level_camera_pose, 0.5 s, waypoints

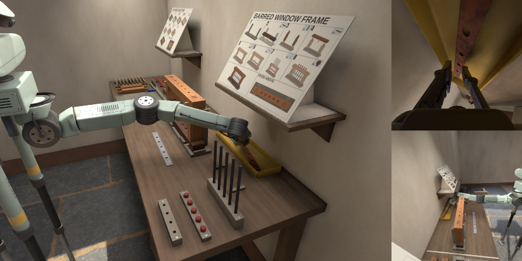R 219 578 963, 25 65 71, -82 53 -20, 22. Base. Camera 622, 0 48 88, 100 0 0
R555644491525565571418553480022 B500500500

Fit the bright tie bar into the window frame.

R532630476535568565428564473040
